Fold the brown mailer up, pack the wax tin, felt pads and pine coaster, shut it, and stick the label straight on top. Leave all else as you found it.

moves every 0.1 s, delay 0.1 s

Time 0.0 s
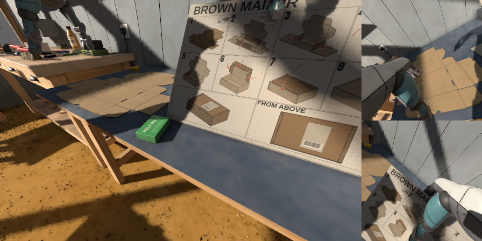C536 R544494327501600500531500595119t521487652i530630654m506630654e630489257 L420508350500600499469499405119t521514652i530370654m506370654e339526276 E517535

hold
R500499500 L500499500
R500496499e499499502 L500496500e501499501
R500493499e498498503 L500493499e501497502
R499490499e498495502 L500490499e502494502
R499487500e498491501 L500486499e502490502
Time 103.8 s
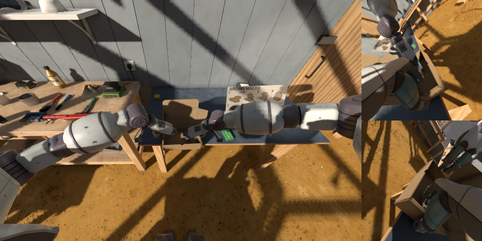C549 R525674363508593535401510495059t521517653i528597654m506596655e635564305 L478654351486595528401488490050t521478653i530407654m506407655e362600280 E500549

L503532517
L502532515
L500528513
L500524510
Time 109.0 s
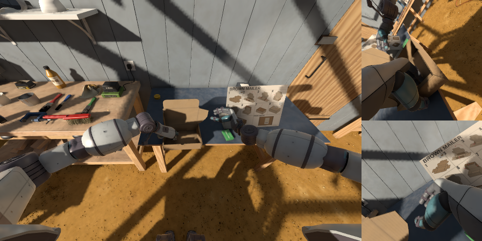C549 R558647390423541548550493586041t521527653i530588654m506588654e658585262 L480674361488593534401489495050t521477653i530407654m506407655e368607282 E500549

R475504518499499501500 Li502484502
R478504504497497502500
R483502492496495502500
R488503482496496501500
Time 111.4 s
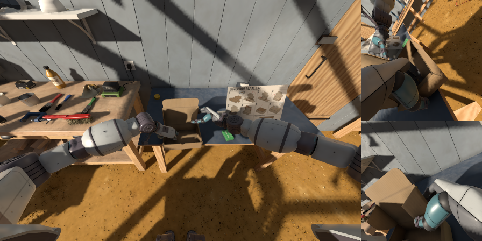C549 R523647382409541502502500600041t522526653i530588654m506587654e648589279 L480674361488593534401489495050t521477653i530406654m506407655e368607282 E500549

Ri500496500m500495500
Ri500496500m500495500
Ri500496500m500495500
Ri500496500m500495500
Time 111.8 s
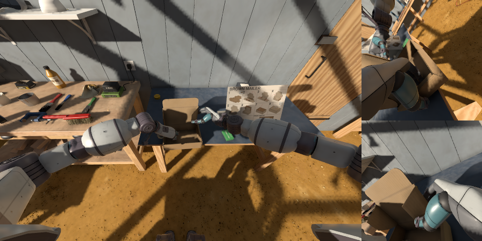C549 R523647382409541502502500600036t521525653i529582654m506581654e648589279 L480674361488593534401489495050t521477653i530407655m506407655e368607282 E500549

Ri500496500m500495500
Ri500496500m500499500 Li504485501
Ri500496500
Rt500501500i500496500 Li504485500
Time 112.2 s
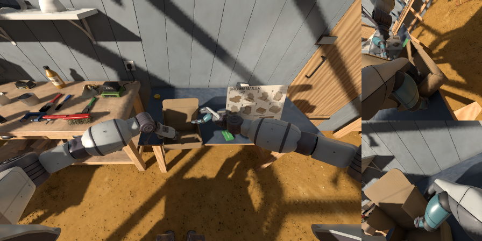C549 R523647382409541502502500600033t521525653i529578654m506578655e648589279 L480674361488593534401489495050t521477653i530407655m506407655e368607282 E500549

Rt501509499i500497499m500496499
Rt502522496i500490497m500493498
Rt503533491i500483493m501489496 L499513499i503485501
Rt503530491i500482493m501489495
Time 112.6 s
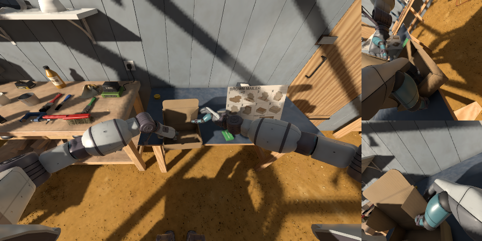C549 R523647382409541502502500600018t522535652i530573653m506575654e648589278 L480674361488593534401489495050t521477653i530407654m506407655e368607282 E500549

Rt502521493i500482493m501487495
Rt501512497i499487496m500490497
Rt500506499i499491497m500492498
R501501501
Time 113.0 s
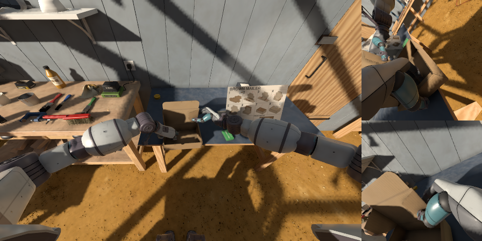C549 R523647382409541502502500600003t522545650i530566652m506569653e648589278 L480674361488593534401489495050t521477653i530406654m506407655e368607282 E500549

Rt501511497i500490496 Li502486502
Rt501515495i500488495m501491496
Rt501511496i500491496m500494497
Rt500503499i500497499m500498499
Rt500499500i500501500m500501500
Rt500499500m500501500
Rt500499500i500501500m500501500
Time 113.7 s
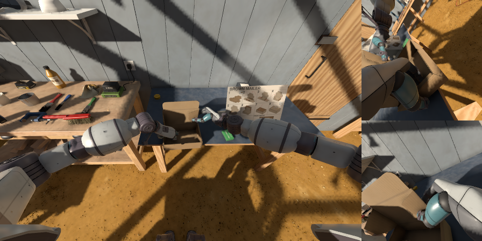C549 R523647382409541502502500600005t522543651i530568653m506570654e648589278 L480674361488593534401489495050t521477653i530407655m506407655e368607282 E500549

Rt500499500i500501500 Li503486501
Rt500497500i499503499m500503499
Rt500490501i499511500m500510499
Rt500487502i500515501m500513500
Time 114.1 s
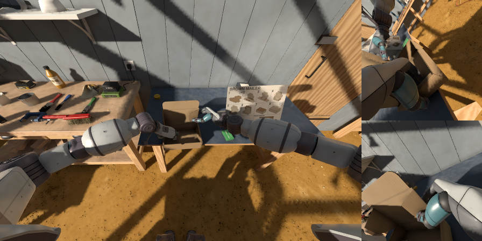C549 R523647382409541502502500600011t522540651i529571652m506573654e648589278 L480674361488593534401489495050t521477653i530407655m506407655e368607282 E500549

Rt500487502i501514502m500511501
Rt500490502i501506502m500505501
Ri500500501
Rm500499500
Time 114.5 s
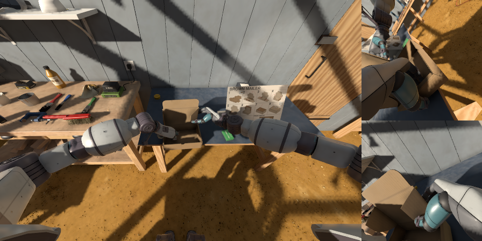C549 R523647382409541502502500600039t521525653i530585654m506585654e648589278 L480674361488593534401489495050t521477653i530407655m506407655e368607282 E500549

Rt500500501i500499500 Li503487501
Rt500502500
Rt500503500
R503501502t501504499
R514501503t501505500
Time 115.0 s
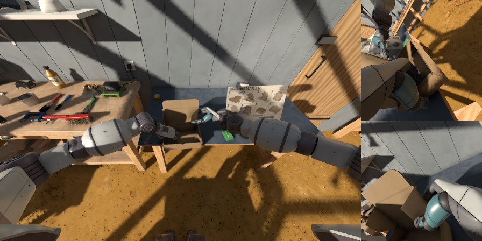C549 R523647382409541502502500600039t521524654i530583655m506584654e648589278 L480674361488593534401489495050t521477653i530407655m506407655e368607282 E500549

R525501504t501505499e507505483
R531502503t500504500e508507479
R534501503t500503500e509507478
R536500501
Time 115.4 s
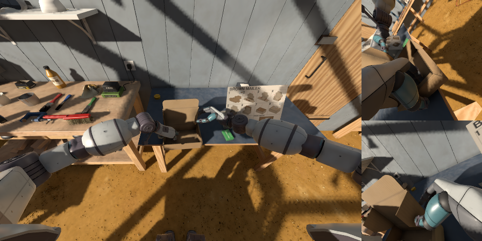C549 R532647383409541502502500600034t522529653i530584655m506584654e651590273 L480674361488593534401489495050t521477653i530407655m506407655e368607282 E500549

R537496500t500498500i500503500m500503501
R535491498500499497500
R529487496499497494500t500499500m500503500
R519482496498494491500
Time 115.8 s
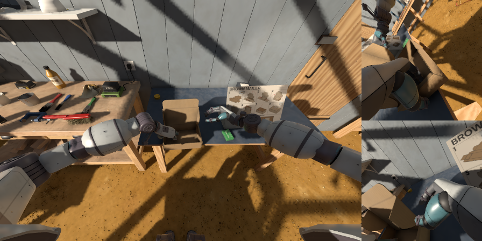C549 R548645381410543501502500600036t522529653i530586655m506586655e656589264 L480674361488593534401489495050t521477653i530407655m506407655e368607282 E500549

R510481494498493489500t500501500e511461507 Li502487501
R506478494498492487500e509463506 L499514499
R503474491497491484500e507465506
R502468492497490481500e505469506
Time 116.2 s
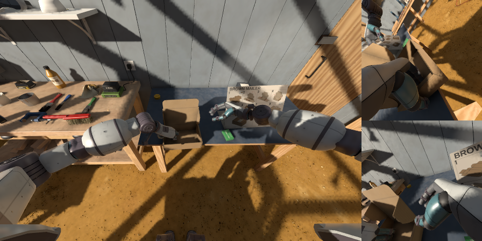C549 R554637378417556492493503600037t522529653i530586655m506587654e661573265 L480674361488593534401489495050t521477653i530407654m506407655e368607282 E500549

R498467493498491480500e502473508 Li502486502
R492466496500493480500
R484465500503496482500 Li503486502
R478466503505499484500 L498514500
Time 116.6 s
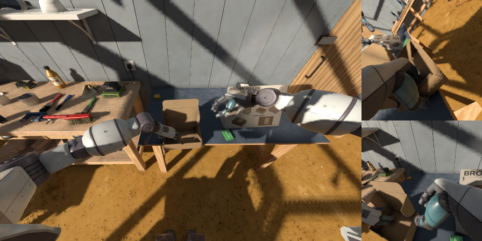C549 R554623374437576482482508598037t522529653i530587655m506587654e662561269 L480674361488593534401489495050t521477653i529408655m506407655e368607282 E500549

R472465508508502487500
R467466511510505489500
R462470512512506490500
R460476512513506491500
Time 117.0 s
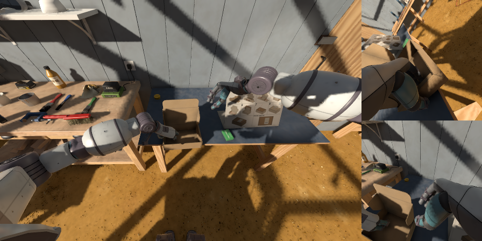C549 R543608376453588493486501599037t522529653i530587655m506587654e659556277 L480674361488593534401489495050t521477653i530408655m506407655e368607282 E500549

R459485510514505492500e478503533 Li503485501
R459495507515504492500
R461504504515503493500
R465511502514502494500t500503500i500498500m500499500
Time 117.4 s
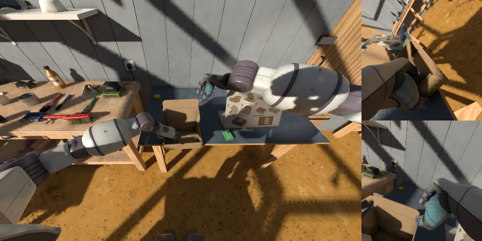C549 R527601381465593515493481598037t522529653i530587655m506587654e650557291 L480674361488593534401489495050t521477653i530407655m506407655e368607282 E500549

R474518502510501496500t500506500i500495500m500496500
R483523502506500498500e487517510 L499513500
R492526502503500499500t500505500i500495500m500496500e493514504
R498526502i500496500m500496500
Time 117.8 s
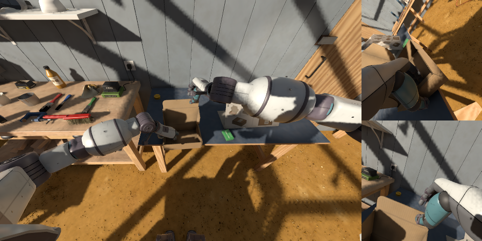C549 R516606381471591530494467594029t522534653i530583655m506584654e642565299 L480674361488593534401489495050t521477653i530407655m506407655e369607282 E500549

R500518502t500503499m500499500
R500508502500499500500t500512497i500492498m500496499 Li503485500
Rt499500500i501500500m500498500
Rt500504499i500497499
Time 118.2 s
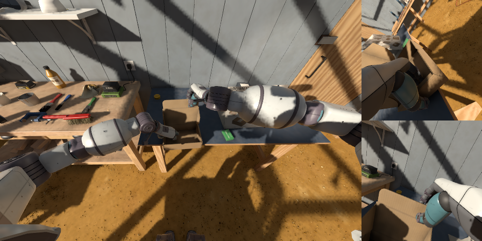C549 R515613381472591531493466594020t522539653i530578654m506581654e641569298 L480674361488593534401489495050t521477653i530407655m506407655e368607282 E500549

Rt499494502i500504501 L499513499i503486501
Rt500496501
R501502502t500496501
Li503487502
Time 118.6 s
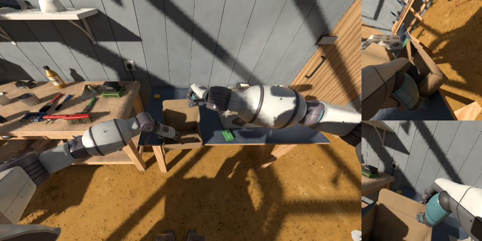C549 R515613382472591531493466594021t521538653i530579654m506579654e641569298 L480674361488593534401489495050t521477653i530406654m506407655e368607282 E500549

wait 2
Rt500505500i500497500m500497500
Rt500506500i500495500m500496500
Rt500506500m500496500
Rt500505500i500495500m500496500
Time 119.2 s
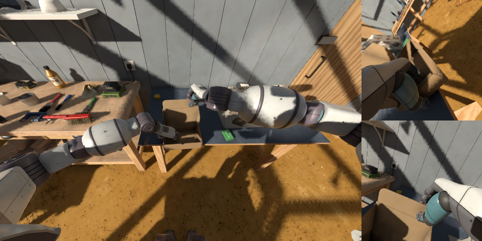C549 R515613382472591531493466594014t521541653i530576655m506576654e641569298 L480674361488593534401489495050t521477653i530407654m506407655e368607282 E500549

Rt500505500i500495500m500496500
Rt500505500i500495500m500496500 Li502487502
Rt500505500i500494500m500495500
Rt500505500i500494500m500495500
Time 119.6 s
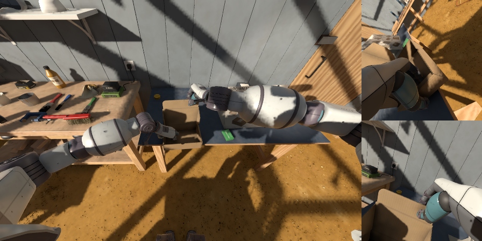C549 R515613382472591531493466594004t522547654i530570655m506572654e641569298 L480674361488593534401489495050t521477653i530407655m506407655e368607282 E500549

Rt500500499i500499499m500495500
Ri500500499m500495500
Rt501514495i499490496m500498498
Rt502526491i499482494m500495497 Li503486501
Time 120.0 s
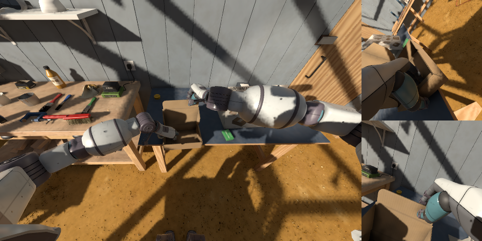C549 R515613382472591531493466594002t522546653i530569655m506567655e641569298 L480674361488593534401489495050t521477653i530407655m506407655e368607282 E500549

Rt504535486i499477491m501492495
Rm501491495
R501503497504500500500i499477490
R502505486512500501500t504531486
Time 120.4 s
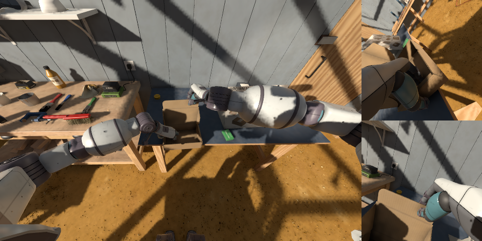C549 R515613381472591531493465594000t522550653i530568655m506567654e641569298 L480674361488593534401489495050t521477653i530407655m506407655e368607282 E500549

R502508479517500501500t503531486
R501510479519500501500e507527479
R500512485519500501500e504528481
R499515491519499501500e502530482
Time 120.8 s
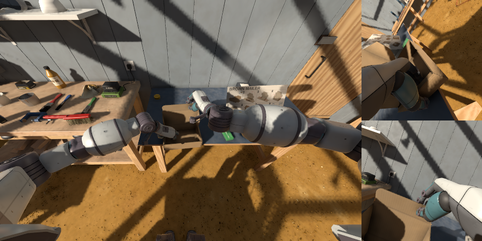C549 R516614374471580553495444582000t526550653i539567655m506567654e644578291 L480674362488593534401489495050t521477653i530407655m506407655e368607282 E500549

R498519497519499501500i490477489e499531483 L499514499i503485500
R498522504518499501500t500532485i490480490e495531486
R498526510518500501500e491531489
R500529514518500501500t502528487i497475489e489531491
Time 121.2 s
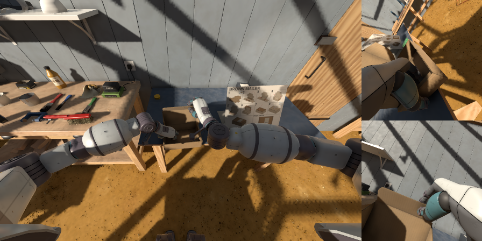C549 R516617374469561572496423564000t524554652i533570656m506570655e644589285 L480674362488593535401489495050t521477653i529406654m506407655e369607283 E500549

R499531514518500501500e486531494 L499514499
R499532514518500501500e484530496 Li504487502
R499523508t500516493i492488495m500494497
R500507500496499499500t500502499i498501500m500499500
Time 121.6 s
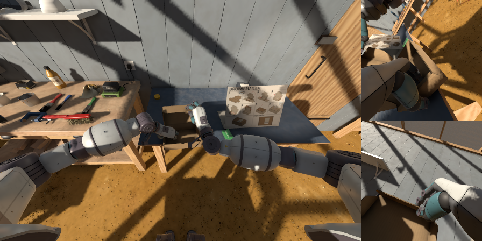C549 R515626378468539587498408540000t525550653i540567655m506572655e639601281 L480674361488593534401489495050t521477653i529406654m506407655e368607282 E500549

R500495494485499498500i499502500m500499500 Li505487502
R501489493481499498500t501502499
R500486494481499498500t501502499i500501500m500499499 L499514499
R500485495482500499500t500500499e509474509
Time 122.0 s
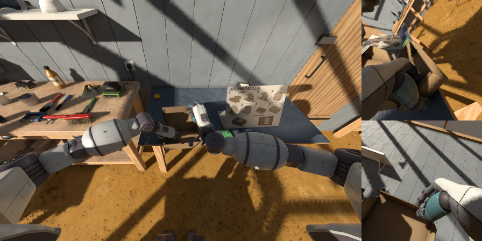C549 R516623375468554578496417556002t524549653i538570655m506573655e641598281 L480674361488593534401490495050t521477653i530407654m506407655e368607282 E500549

R500484493484500499500t500497499i499504499m500502499
R500482488487500499500t499491500i497507499m500506499
R501481483490500499500t498487501i496509500m500509500
R502480480492500499500t498487501i495510500m500511500
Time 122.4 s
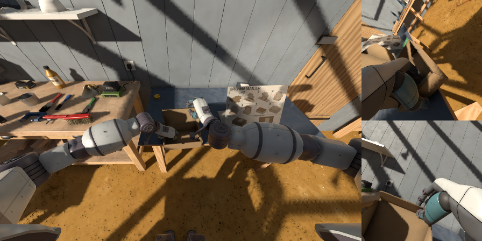C549 R516615369469570565495431572011t524544652i536575654m506576654e645588283 L480674361488593534401490495050t521477653i530407655m506407655e368607282 E500549

R502485484494500499500t498488500i497509500m500511500e507485501
R501494493t499491500i497507500m500507500
Ri497504500m500503500
Rm500499500 L499514498
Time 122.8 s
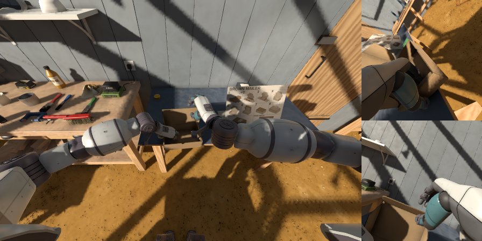C549 R516610363470574560495436576036t522531653i532586655m506588654e648583284 L480674361488593534401489495050t521477653i530407655m506407655e368607282 E500549

R500501502 Li503486502
hold
hold
R500501502 Li503486501
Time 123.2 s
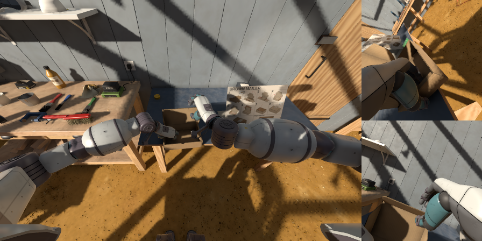C549 R516610363470574560495436576037t521529653i530586655m506587654e647583284 L480674361488593534401489495050t521477653i530407655m506407655e368607282 E500549

R500501502
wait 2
R519501496491497497500t500496500i500504500m500504500 L498512493498497506500t500497500i501499500m500503500
R538500491482494494500t500493500i500507500m500507500 L497510489498495507500t501495500i500505499m500502500
R546498487479493493500t500491500i500509500m500509500e536445468 L497510490t501485498i501514498m500505499
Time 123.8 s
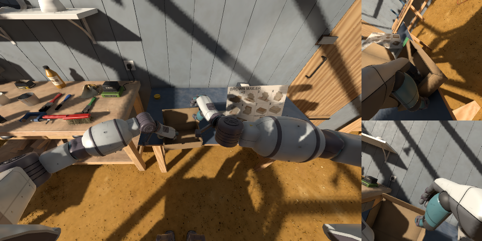C549 R522610361471580553491443581041t521527653i530588655m506589654e650580281 L480674360485593533401487492049t521476653i529406655m506408655e369607281 E500549

R545500485480493493500t500499500i500501500m500501500e530449467 L495510493t501483497i501516498m500505499
R542502484482492492500t500499500i500501500m500501500 L494509496t503473493i501520496m500508497
R540507484484490492500t500497500i500503500m500503500 L494507497499500503500t504472492i501516496m500507498
R540513482487489492500t500492500i500508500m500508500 L497505498t504473492i500514496m500510498
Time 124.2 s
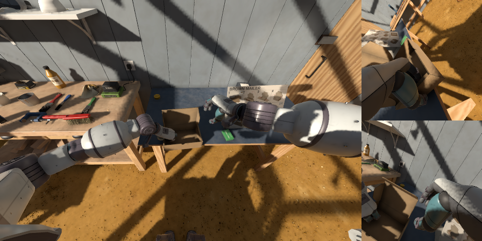C549 R540611353477593527476468591050t521523653i530593655m506593654e663559267 L478675358482593532402485491021t521461650i529425652m506415653e368607280 E500549

R540516481490488491500t500489500i500511500m500510500 L498502499i500509498m500508499
R539519479492487491500t500489500i500511500m500510500 L498502499i500511497m500507499
R536522478493487492500 L497502499t502484495i500514496m500506499
R535522479494486492500 L496503499t502483494i500515495m500505499
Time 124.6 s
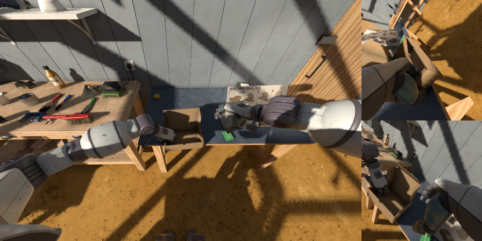C549 R557618344486598511456483588073t521511653i530605655m506605654e669551251 L477675357481593532402483490007t522453649i530427652m506425651e367607280 E500549

R535523479494486491500 L496503499t502482494i500516495m500504500
R536523478494486491500m500501500 L496503499t502481493i500518494m500504500
R533522479494487492500 L496503499t502480493m500505500
R521514487496492495500 Lt503479492i499519493m500506499
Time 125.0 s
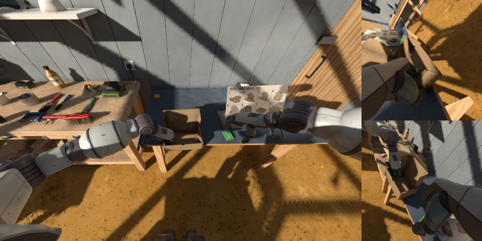C549 R573628334497600503438496579078t521509653i530607655m506607654e673548238 L476675357481593532402483490005t522453650i530428653m506427652e367606279 E500549

L497504498t503478491
hold
L498505499
L498505499
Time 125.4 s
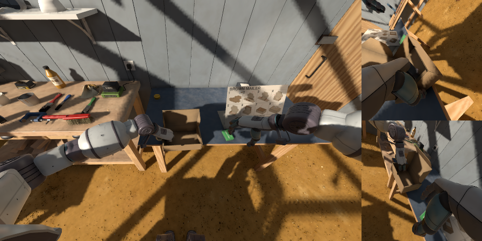C549 R577630332500600500435500576078t521509653i530607655m506607654e673547235 L475675357481593533402484491004t522453650i530429653m506428652e366606279 E500549

hold
hold
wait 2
R500501500
hold
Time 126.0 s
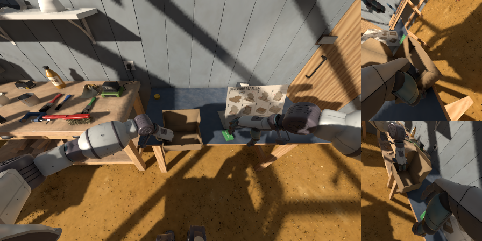C549 R577630332500600500435500576078t521509653i530607655m506607654e673548235 L475675357481593533402484491004t522453650i530429653m506428652e366606279 E500549

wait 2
B504499500
B514497501
B529493501
R500503505 B543489501
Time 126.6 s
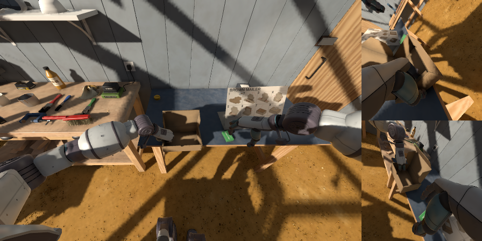C549 R577629333500600501435499576078t521509653i530607655m506607654e673548235 L475675358481593533402483491004t522453651i530429653m506428652e366606280 E500549

B552487501
B556486501
B555487501
B548488501
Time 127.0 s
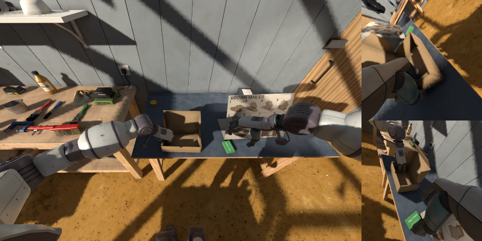C549 R576630332500600500435500576078t521509653i530607655m506607654e672548231 L475675357481593532402483491005t521454651i530430652m506428652e365606275 E500549

B537491501
B523494501
Lt505475490 B509498501
hold
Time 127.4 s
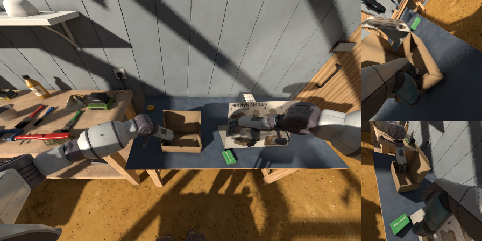C549 R576630331500600500435500576078t521509653i530607655m506607654e673547233 L475675356481593532402483491005t521454651i530431652m506428652e365606277 E500549

hold
hold
hold
hold
